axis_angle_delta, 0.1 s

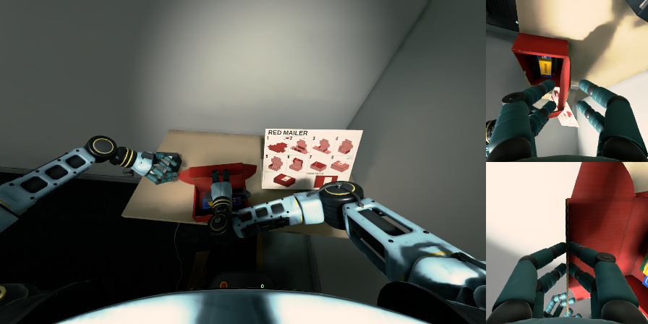R 466 83 230, 96 12 -24, -23 -3 -97, 0, tips 19 -6 129, 19 7 131, -19 7 130, -19 -6 130. L 486 282 212, 18 -62 -76, 96 28 0, 34, tips 19 25 131, 19 -25 131, -19 -25 131, -19 25 131. Base. Head 0 52. Camera 129 3 731, 61 0 -79, 0 -100 0

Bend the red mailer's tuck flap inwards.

right position: 0.0 -0.1 0.2; rotation: -0.24 0.97 -0.01 1.2; thumb: 0.0 1.7 -1.0; index: 0.0 -3.3 -2.5; middle: 0.0 -3.2 -2.4; ring: 0.0 2.9 -2.0
left position: 0.0 0.0 0.0; gripper: 3.4; thumb: 0.0 0.0 0.0; index: 0.0 0.0 0.0; middle: 0.0 0.0 0.0; ring: 0.0 0.1 0.0
base: 0.0 0.0 0.0
